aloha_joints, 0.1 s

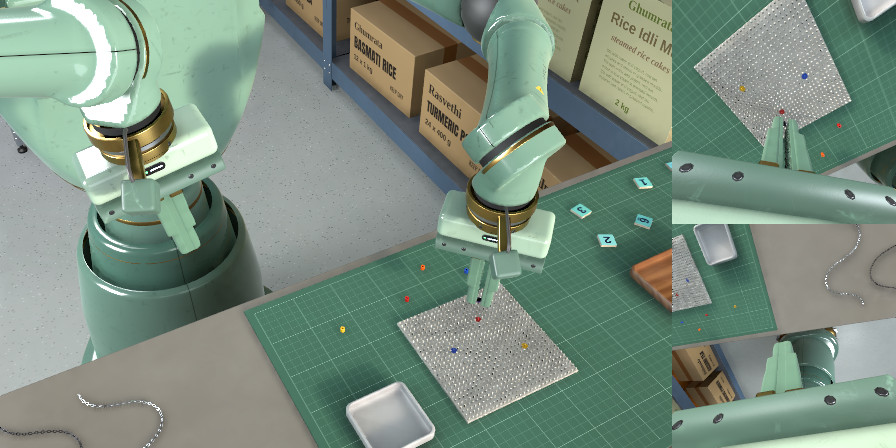R joints 119 27 -97 99 -101 95 -138, 502 -58 181, 0 17 -98, 0 -98 -17, 0. L joints 90 36 -77 78 116 -113 31, 601 236 46, 0 0 -100, -73 -68 0, 5. Torso joints 230. Camera 989 -155 642, -65 34 -68, 46 89 0
[1.563, 0.625, -1.350, 1.359, 2.016, -1.975, 0.533, 0.04, 2.084, 0.470, -1.687, 1.724, -1.759, 1.656, -2.408, 0.00, 0.230]

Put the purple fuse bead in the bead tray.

[1.597, 0.503, -1.357, 1.268, 2.007, -1.977, 0.564, 0.06, 2.084, 0.470, -1.687, 1.724, -1.759, 1.656, -2.408, 0.00, 0.230]
